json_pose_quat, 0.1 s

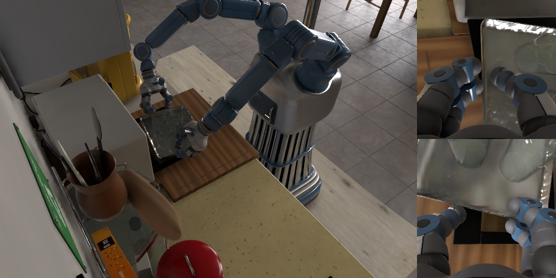R 654 -95 82, 13 64 -75, 98 2 18, 50, tips 0 -37 116, 15 36 117, -16 37 117. L 694 151 92, 57 -32 -76, -15 -95 28, 8, tips 0 16 116, 15 -15 118, -15 -14 117. Camera 1062 863 988, -38 -57 -73, -83 56 0
{"right": {"position": [0.654, -0.095, 0.082], "rotation": [0.183, -0.634, -0.689, -0.299], "gripper": 0.050, "thumb": [0.000, -0.037, 0.116], "index": [0.015, 0.036, 0.117], "middle": [-0.016, 0.037, 0.117]}, "left": {"position": [0.694, 0.151, 0.092], "rotation": [0.160, 0.937, -0.029, 0.311], "gripper": 0.008, "thumb": [0.000, 0.016, 0.116], "index": [0.015, -0.015, 0.118], "middle": [-0.015, -0.014, 0.117]}}

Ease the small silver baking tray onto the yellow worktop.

{"right": {"position": [0.645, -0.052, 0.088], "rotation": [0.190, -0.627, -0.691, -0.304], "gripper": 0.051, "middle": [-0.003, 0.040, 0.118]}, "left": {"position": [0.684, 0.171, 0.095], "rotation": [0.170, 0.936, -0.029, 0.308], "gripper": 0.000, "middle": [-0.016, 0.006, 0.104]}}
